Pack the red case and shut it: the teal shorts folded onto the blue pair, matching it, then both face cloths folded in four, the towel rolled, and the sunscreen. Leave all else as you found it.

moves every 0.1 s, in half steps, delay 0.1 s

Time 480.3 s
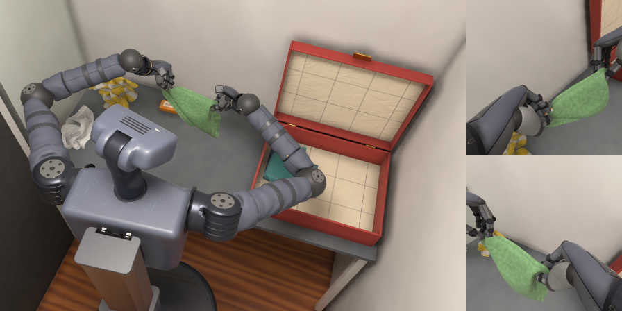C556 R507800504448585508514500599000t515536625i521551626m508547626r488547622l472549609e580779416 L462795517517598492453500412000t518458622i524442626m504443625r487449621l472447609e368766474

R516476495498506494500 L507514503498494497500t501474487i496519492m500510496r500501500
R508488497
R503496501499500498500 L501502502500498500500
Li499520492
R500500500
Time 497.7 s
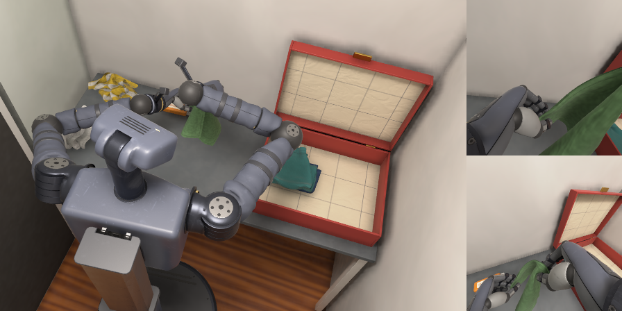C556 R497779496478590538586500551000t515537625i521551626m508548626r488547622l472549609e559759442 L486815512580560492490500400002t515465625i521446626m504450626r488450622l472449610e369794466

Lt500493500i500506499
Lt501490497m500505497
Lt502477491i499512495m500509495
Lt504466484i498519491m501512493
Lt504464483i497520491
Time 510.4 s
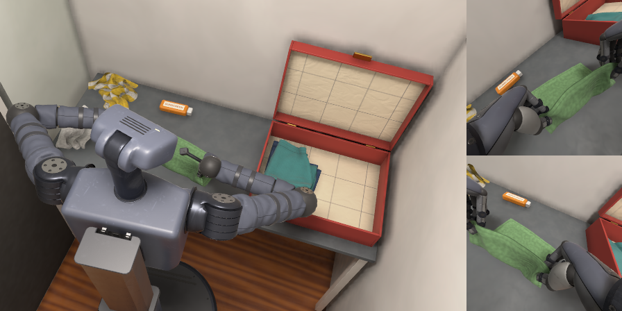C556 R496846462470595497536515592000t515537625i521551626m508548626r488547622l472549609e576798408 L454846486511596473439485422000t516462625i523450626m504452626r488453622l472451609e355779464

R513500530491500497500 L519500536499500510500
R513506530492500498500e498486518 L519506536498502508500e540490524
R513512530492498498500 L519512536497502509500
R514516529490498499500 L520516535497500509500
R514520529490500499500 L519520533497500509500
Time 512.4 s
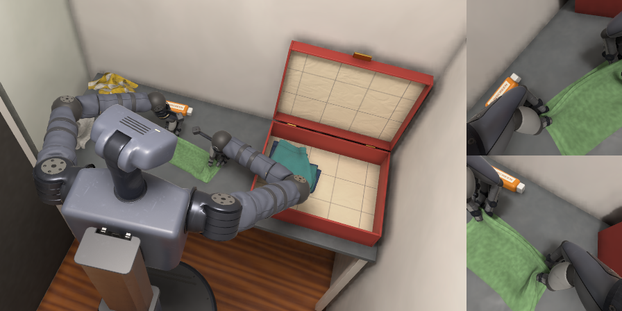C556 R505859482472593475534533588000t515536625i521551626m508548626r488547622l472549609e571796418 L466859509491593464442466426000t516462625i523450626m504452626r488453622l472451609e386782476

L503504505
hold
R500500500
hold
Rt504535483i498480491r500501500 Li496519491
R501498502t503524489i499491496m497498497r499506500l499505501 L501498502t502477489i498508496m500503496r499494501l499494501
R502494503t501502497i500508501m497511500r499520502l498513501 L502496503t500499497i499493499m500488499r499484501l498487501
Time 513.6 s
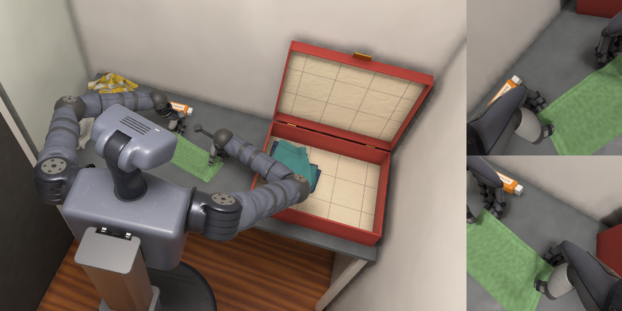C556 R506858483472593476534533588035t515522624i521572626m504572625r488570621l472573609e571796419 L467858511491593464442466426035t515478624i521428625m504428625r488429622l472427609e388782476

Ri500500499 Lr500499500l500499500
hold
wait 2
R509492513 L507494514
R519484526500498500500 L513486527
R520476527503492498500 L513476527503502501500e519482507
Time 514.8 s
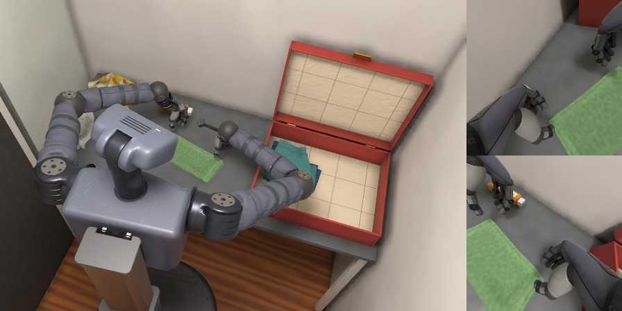C556 R510849489481596479519524595035t515522624i521572625m504572626r488572622l472574609e574789419 L468848516492596474437474426035t515478624i521428625m504428625r488428622l472426609e385776477

R488464493514470493500 L474462493516508495500
R485466491514470493500 L467462490516508495500
R481464489514470493500 L460460486514508493500
R475464488514470493500 L452460481514508493500
R467464483514470493500 L442460474516508495500e423478470
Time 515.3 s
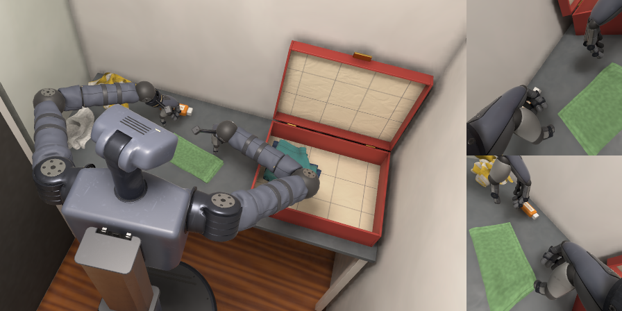C556 R506839487493599490491510599035t515522624i521572625m504572626r488572622l472574609e576785418 L459838514496599489431489429035t515478624i521428625m504428625r488428622l472426609e368771473

R463466481514470493500 L439460469514508496500e425474466
R467472483512476492500 L447466470511508495500
R474480486508484494500 L460476476508506497500
R486490493503492498500 L478488488
L493496497
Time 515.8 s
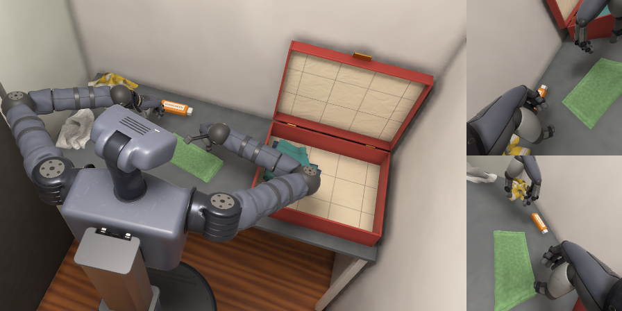C556 R498831483501600500471500596035t515522624i521572625m504572626r488572622l472574609e576784420 L446829508500600501426500433035t515478624i521428625m504428625r488428622l472426609e353767465

hold
R501500502
R498500501501498502500t500496500i500504501m500504500r500505500l500505500 L497500499t500504500i500497500m500496500r500496500l500496500
R491500504501492502500t500489500i500511501m500511500r500512500l500512500 L485498503500496500500
R484502505500486500500i500510500 L472498504500490500500t500503500
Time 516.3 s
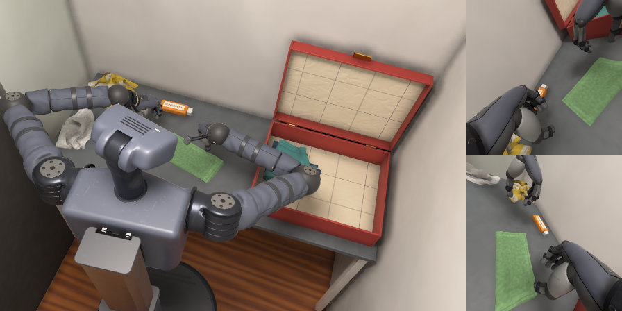C556 R498831483500600500469500595040t515520624i521574626m504574626r488575622l472577609e576784420 L445829508499600500426500432038t515480624i521426625m504426625r488426622l472424609e352767464

R477506508500478500500 L452496508500486500500
R471512510499470503500 L437494510500482500500
R471520510499468503500 L429494513499480498500
R472524509499468503500e488500515 L429496513500480500500
R475530509499466503500e488500515 L429496516500480500500
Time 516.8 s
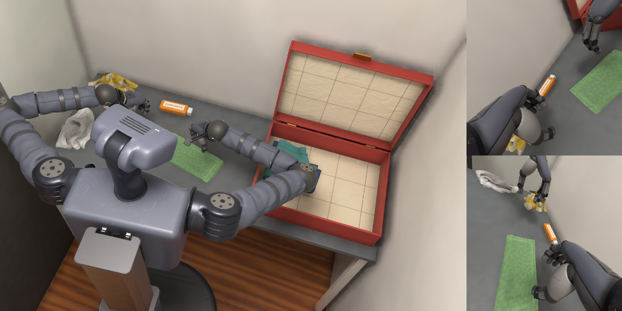C556 R491835485499600499447500585057t515511624i521583625m504583626r488584622l472585609e573784424 L430828510500600500438500422041t515481624i521425625m504424625r488424622l472422609e342766456

R478534510499466503500e488502515 L430496517500480500500
R480538506499468503500 L428498518500480500500
R484540505501468502500 L427498520500480500500
R486544504501466502500 L425498521500480500500
R488548503499468503500 L426498522500478500500e479488471
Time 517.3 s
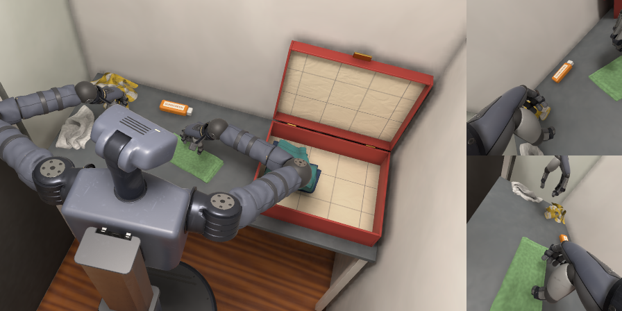C556 R486844487497600499425499566057t515511624i521583625m504583626r488584622l472585609e570785427 L412827515500600500452500412041t515481624i521425625m504424625r488424622l472422609e335765448

R491554504499480503500 L427500524500474500500
R494562502500492500500 L427500524500472500500
R496558501 L438500519500476500500
R498544501 L457498514500482500500
R500524500 L478500507498490501500
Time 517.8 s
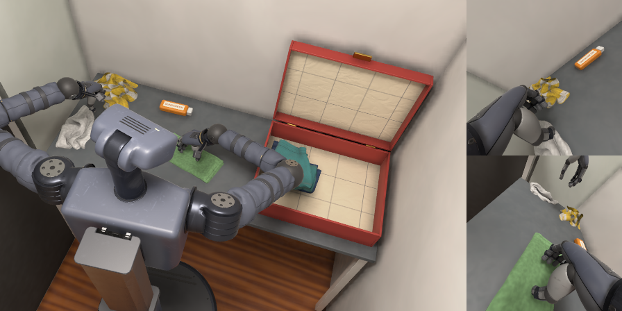C556 R483860488497600497415499553057t515511624i521583625m504583626r488584622l472585609e564792428 L392827521501600500475500403041t515481624i521425625m504424625r488424622l472422609e330763440

L494500502
L500500500501500502500
hold
hold
hold
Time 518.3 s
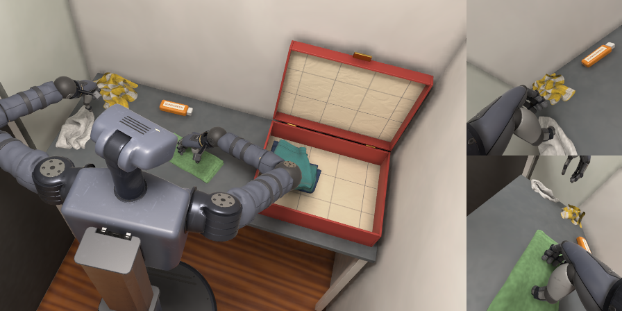C556 R483862488497600498415498553057t515511624i521583625m504583626r488584622l472585609e564793428 L390827521500600500478500402041t515481624i521425625m504424625r488424622l472422609e329763440

R500502500t500499500
R500504500
hold
hold
R500504500
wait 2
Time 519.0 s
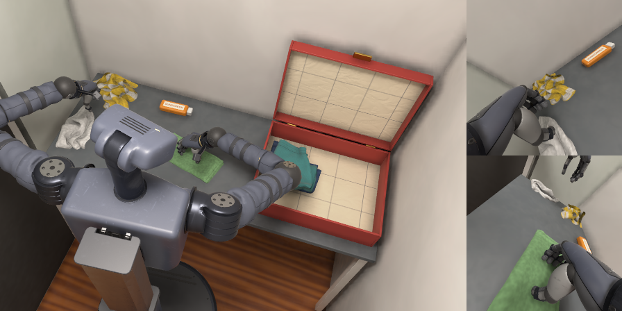C556 R483862488497600498415498553058t515510624i521583625m504583625r488584622l472585609e564793428 L390827521500600500478500403041t515481624i521425625m504424625r488424622l472422609e330763440

hold
R500504500
hold
Rt499500500
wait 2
Rt500504500i500496501m500496500r500496500l500495500
Rt500505500i500495500m500495500r500495500l500494500
R502504499i500495500m500495500r500495500l500495500
Rt500505500i500495500m500495500r500495500l500495500
Ri500495500m500495500r500495500l500494500
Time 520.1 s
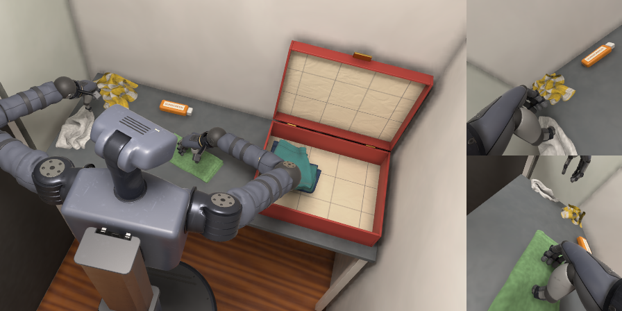C556 R483862488497600498415498553050t515513624i521578625m504578625r488579622l472580609e564793428 L390827521500600500478500403041t515481624i521425625m504424625r488424622l472422609e330763440

Rt500504500i500495500m500495500r500495500l500494500
Rt500505500i500494500m500495500r500495500l500494500
Ri500494500m500495500r500495500l500494500
Rt500505500i500494500m500495500r500495500l501495500
Rt500505500i500494500m500495500r500495500l501495500
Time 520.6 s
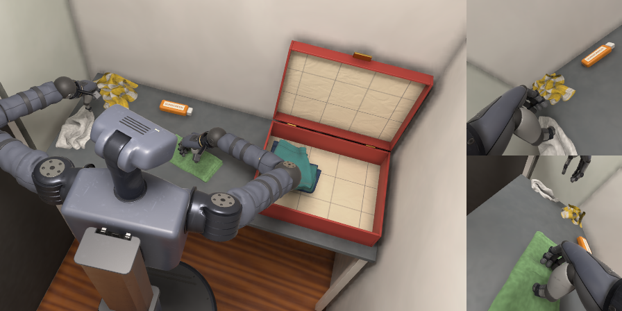C556 R483862488497600498415498553039t515517625i521571626m504571625r488571622l472570609e564793428 L390827521500600500478500403041t515481624i521425625m504424625r488424622l472422609e330763440

Rt500506500i500494500m500495500r500495500l500495500
Rt500506500i500493500m500495500r500495500l500495500
Rt500507500i500493500m500495500r500494500l500495500
Rt500507499i500493499m500495500r500494500l500495500
Rt500508499i500492499m500495500r500494500l500495500
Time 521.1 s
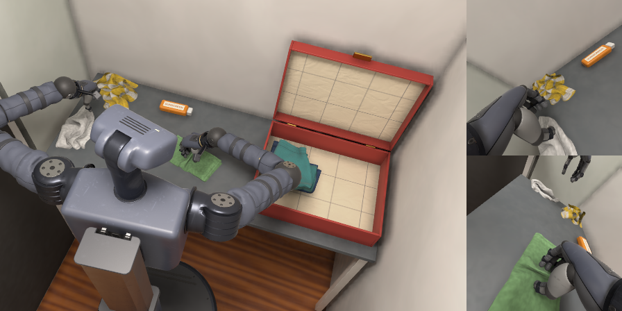C556 R483862488497600498415498553025t515523625i521562626m504563625r488563622l472562609e564793428 L390827521500600500478500403041t515481624i521425625m504424625r488424622l472422609e330763440

Rt500507499i500493499m500495500r500494500l500495500
Rt500506500i500494500m500495500r500494500l500495500
R500504500t500506500i500494500m500495500r500494500l500495500
Rt500507500i500493499m500495500r500494499l500495500
Rt500508499i500492498m500495500r500494499l500495500
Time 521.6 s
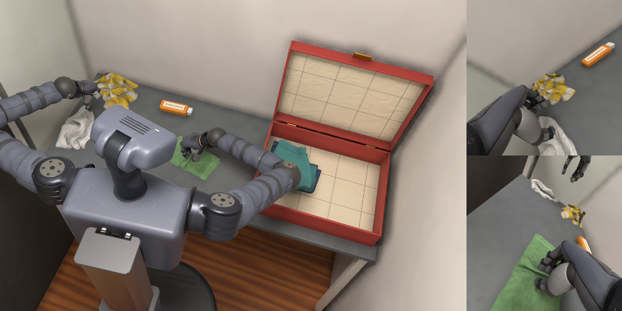C556 R483862488497600498415498553013t515528625i521555627m504556625r488554622l472554609e564793428 L390827521500600500478500403041t515481624i521425625m504424625r488424622l472422609e330763440

Rt500503499i500492498m500495500r500494500l501496500
Rt500503499i500497499m500494500
Rm500494499
Rt501513497i499495498m500498498l500499500
Rt502527493i498489496m501495497
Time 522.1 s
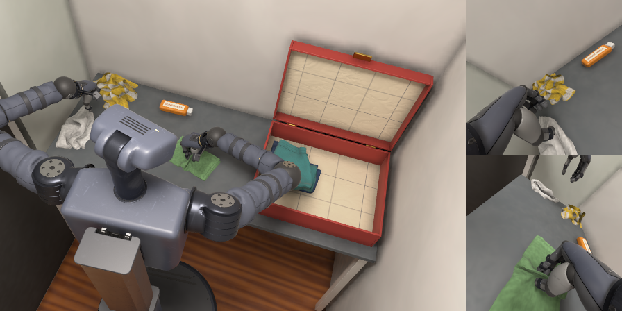C556 R483862488496600498415498553009t515526625i521549625m504550626r488547622l473549609e564793428 L390827521500600500478500403041t515481624i521425625m504424625r488424622l472422609e330763440

Rt504538486i498483492m501492495
Rt505539484i498482491m501491495
Ri499480491r500499499
Rt505537484m501490495
Ri498479490
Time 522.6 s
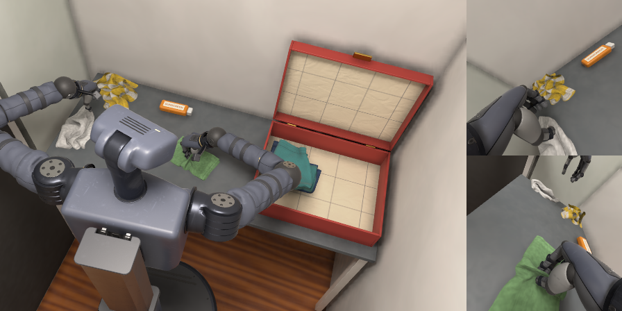C556 R483862488497600498415498553005t515531625i521550626m504551626r487548622l472549609e564793428 L390827521500600500478500403041t515481624i521425625m504424625r488424622l472422609e330763440

R502504499m500489495
hold
Ri498479490
Rt505538484
hold
hold
Rt505538483m503489494
R500506500
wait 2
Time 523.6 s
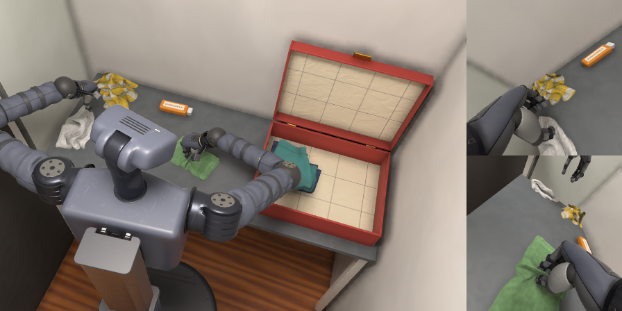C556 R483862488497600498415498553004t515531625i521551626m502550626r487548622l472549609e564793428 L390827521500600500478500403041t515481624i521425625m504424625r488424622l472422609e330763440

hold
R500504500
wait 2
R500490500
R500476500
R502458499
R502442499
R504436499
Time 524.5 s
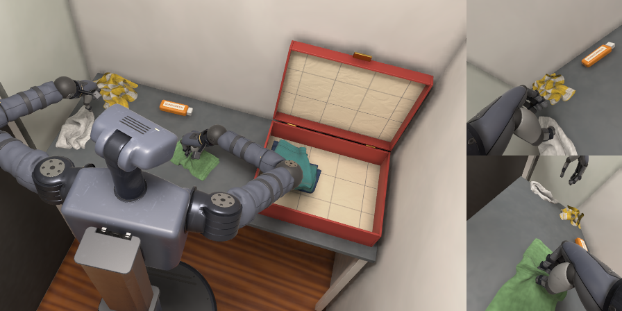C556 R483855488497600498415498553004t515532625i521551626m502550626r487548622l472549609e566789428 L390827522500600500478500403041t515481624i521425625m504424625r488424622l472422609e330763440

R504438499
R504440499
R506440498500502500500
R509440496502504499500e514464500
R514440496502506499500
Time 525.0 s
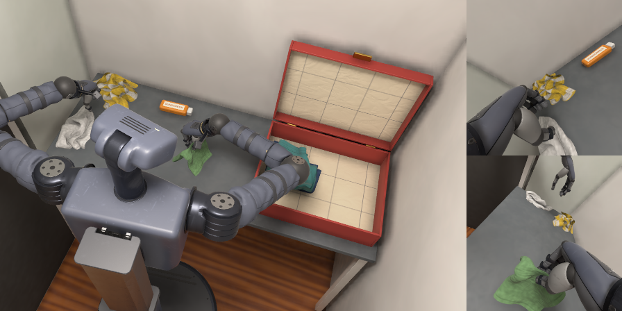C556 R484840488497600498416498554004t515531625i521551626m502550626r487548622l472549609e569784428 L390827522500600500478500403041t515481624i521425625m504424625r488424622l472422609e330763440

R520442494501506497500
R523444495501506497500
R526444495501506497500
R527446494501506497500
R524456496502506499500
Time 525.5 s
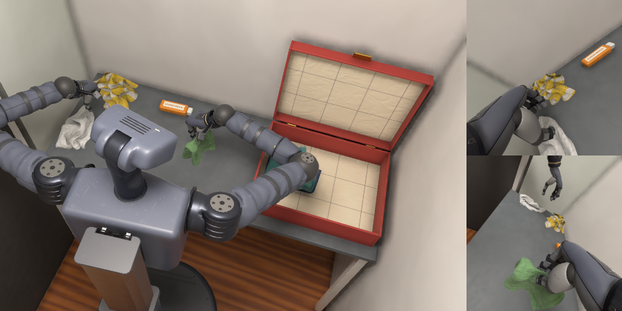C556 R491823486499600500419499559004t514531625i521551626m502550626r487548622l472549609e575773425 L390827521500600500478500403041t515481624i521425625m504424625r488424622l472422609e330763440

R517470496500504500500
R511484498
hold
R500500500
hold
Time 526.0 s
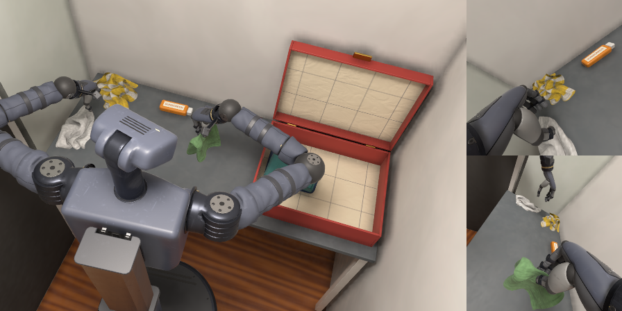C556 R494817486499600500421499561004t514531625i521551626m502550626r487548622l472549609e577772423 L390827521500600500478500403041t515481624i521425625m504424625r488424622l472422609e330763440

hold
hold
hold
hold
hold
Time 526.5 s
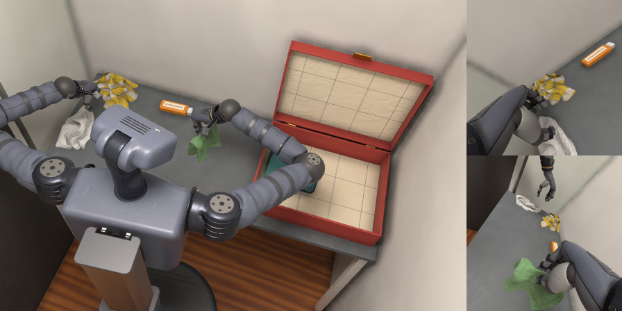C556 R494817486499600500421500561004t514531625i521551626m502550626r487548622l472549609e577772423 L390827521500600500478500403041t515481624i521425625m504424625r488424622l472422609e330763440

hold
hold
hold
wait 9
R517496496502506499500
R536490493502510499500
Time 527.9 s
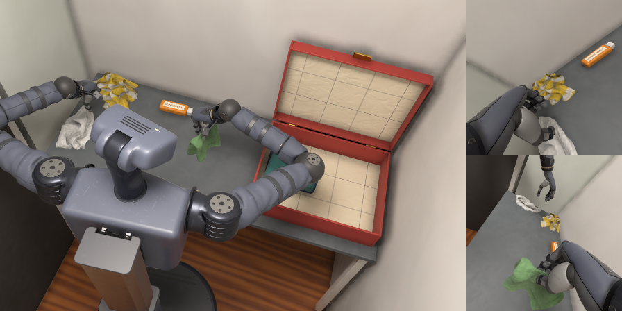C556 R495817485500600500422500562004t514531625i521551626m502550626r487548622l472549609e578771422 L390827522500600500478500403041t515481624i521425625m504424625r488424622l472422609e330763440

R558484490504516499500
R573480488504520499500
R581480485504522499500
R579480486504522499500e534478432
R578482487504522499500
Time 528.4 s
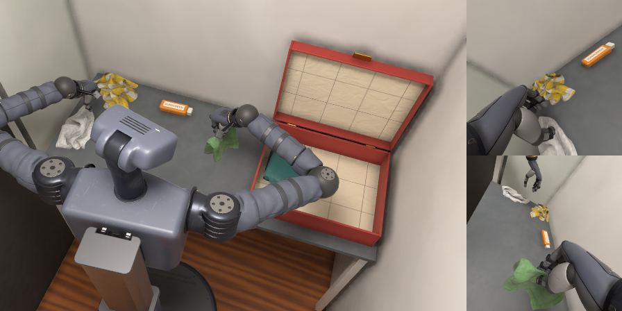C556 R514812482500600504434497575004t513532625i521551626m502551626r487548622l472549609e587768406 L390827521500600500478500403041t515481624i521425625m504424625r488424622l472422609e330763440

R579484489504522499500
R580486488506522501500
R580486488504522499500
R580488488504522499500
R580490490504522499500
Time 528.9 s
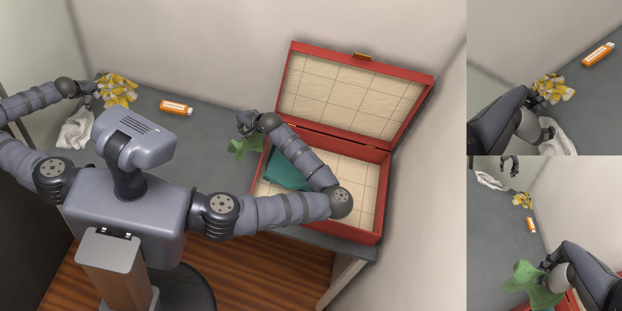C556 R536808479502600509451493587004t512532625i521551626m502551626r487548622l472549609e592764388 L390827521500600500478500403041t515481624i521425625m504424625r488424622l472422609e330763440

R580492490504522499500
R580494490506522498500
R580496490506522498500
R582498489504520499500
R582500489506520501500
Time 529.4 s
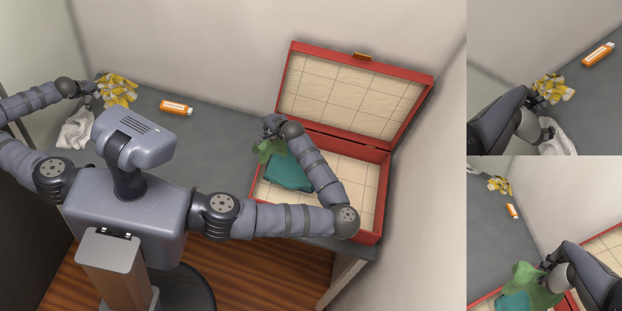C556 R559807477504599513469489595004t511532625i522551626m502551627r487548622l472549609e593761373 L390827521500600500478500403041t515481624i521425625m504424625r488424622l472422609e330763440

R583500488508520502500
R584502490508518502500
R586502489508518502500
R586502489508518502500
R586504489507518503500t509537484
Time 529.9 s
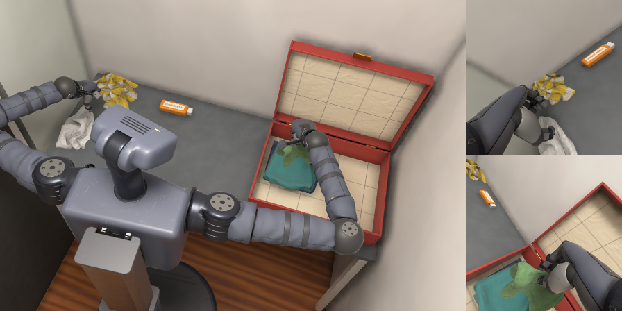C556 R582807474505598520486481597004t510532625i522550626m502552627r487548622l472549609e592759362 L390827521500600500478500403041t515481624i521425625m504424625r488424622l472422609e330763440

R587504490507518503500
R587506490507518500500
R587506490507518500500
R584506493508518502500
R582508494508518502500
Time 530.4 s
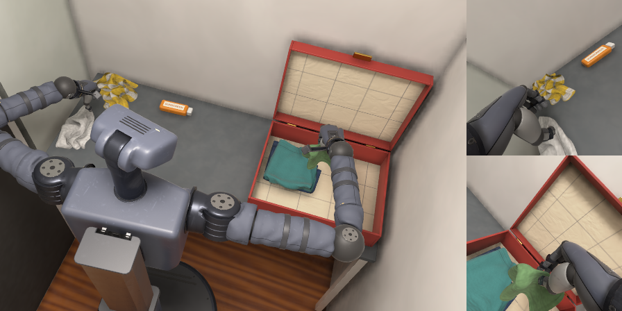C556 R606808472507596525503474597004t509532625i522550626m502552627r487549622l472549609e592757358 L390827521500600500478500403041t515481624i521425625m504424625r488424622l472422609e330763440

R580508495508518502500
R577508497508518502500t510537484
R574510499508518502500m503486493
R570512501508518502500
R567514504508518502500
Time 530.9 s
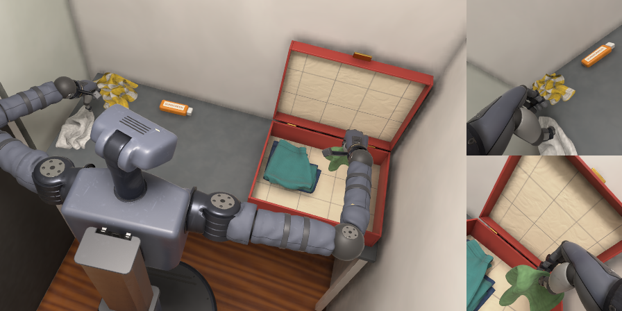C556 R627811471510594531520467592004t508533624i522550626m503553628r487549622l472549609e592759361 L390827521500600500478500403041t515481624i521425625m504424625r488424622l472422609e330763440

R563524509512512500500
R558536512513506498500
R553548515512506497500
R549554516512506497500
R540552514511504498500
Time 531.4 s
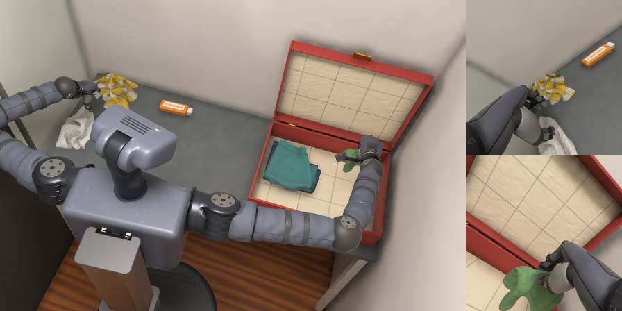C556 R642821475513590541526457587004t508533624i522550626m503553628r487549622l472549609e593764370 L390827521500600500478500403041t515481624i521425625m504424625r488424622l472422609e329763440

R532544512509504496500
R519528507
R507510503
R501498502503500501500
hold
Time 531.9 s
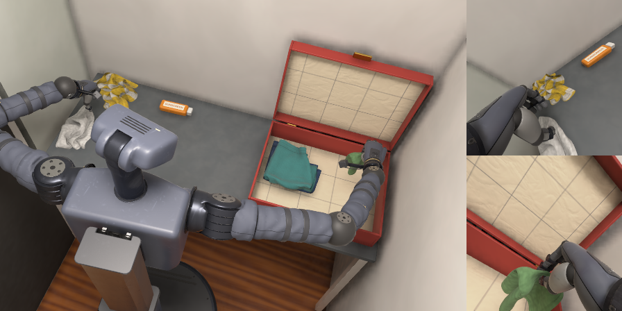C556 R647828477515588545527453584004t508533624i522550626m503553628r487549622l472549609e593771374 L390827521500600500478500403041t515481624i521425625m504424625r488424622l472422609e330763440

hold
hold
hold
hold
hold
hold
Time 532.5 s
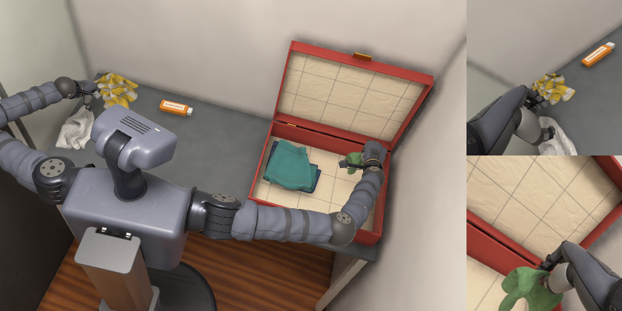C556 R647828477515588545527453584004t508533624i522550626m503553628r487549622l472549609e593771374 L390827521500600500478500403041t515481624i521425625m504424625r488424622l472422609e330763440

hold
hold
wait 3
R505500511
R510502522e498522526
R513508530e494532535
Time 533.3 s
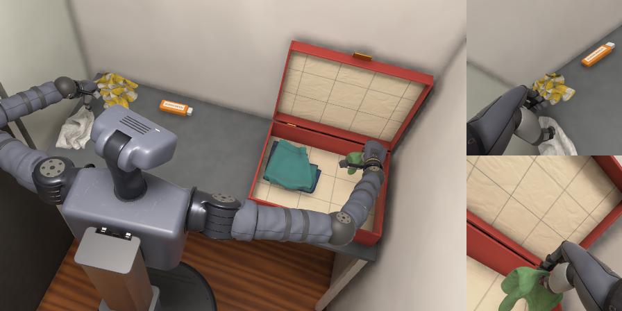C556 R648828479515588545527453584004t508533624i522550626m503553628r487549622l472549609e592773377 L390827521500600500478500403041t515481624i521425625m504424625r488424622l472422609e330763440

R514514529e493534540
R510518519500500500500e492530532
R503526505e491530515
R499530491e493528500
R496530483e495524489
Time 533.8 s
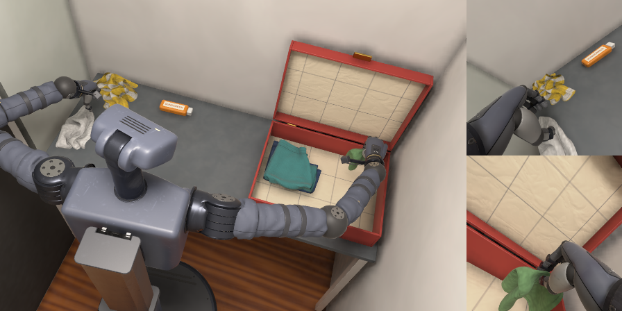C556 R650833483514588545527453584004t508533624i522550626m503553628r487549622l472549609e590781383 L390827522500600500478500403041t515481624i521425625m504424625r488424622l472422609e330763440

R493524476e498516475
R489516469e500508464
R487512463e501502458
R487514463e500504460
R489514464e498504461
